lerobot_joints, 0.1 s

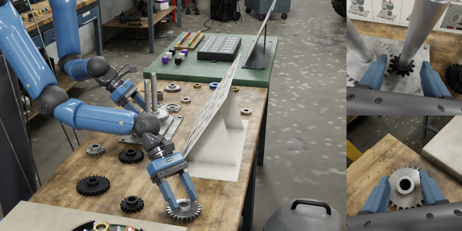R joints 10 24 69 -26 -53 -143, 700 -400 37, 57 -46 -68, -62 -78 0, 54. L joints -45 -7 117 -30 -75 -139, 460 -5 87, 73 -3 -68, -4 -100 0, 62. Torso joints 683. Base. Camera 941 -1332 734, -25 87 -43, 96 26 -2
{"right_j1.pos": 9.6, "right_j2.pos": 23.8, "right_j3.pos": 69.1, "right_j4.pos": -26.5, "right_j5.pos": -52.8, "right_j6.pos": -142.7, "right_grip.pos": 58, "left_j1.pos": -44.5, "left_j2.pos": -6.8, "left_j3.pos": 117.4, "left_j4.pos": -30.5, "left_j5.pos": -74.5, "left_j6.pos": -139.2, "left_grip.pos": 66, "t1.pos": 683.5, "forward.pos": 0.0, "left.pos": 0.0, "turn_left.pos": 0.0}

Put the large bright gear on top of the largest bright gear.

{"right_j1.pos": 9.5, "right_j2.pos": 23.9, "right_j3.pos": 68.7, "right_j4.pos": -26.6, "right_j5.pos": -52.5, "right_j6.pos": -142.5, "right_grip.pos": 15, "left_j1.pos": -47.9, "left_j2.pos": -9.7, "left_j3.pos": 125.6, "left_j4.pos": -33.6, "left_j5.pos": -85.1, "left_j6.pos": -134.9, "left_grip.pos": 70, "t1.pos": 683.4, "forward.pos": -0.2, "left.pos": 0.3, "turn_left.pos": 0.0}
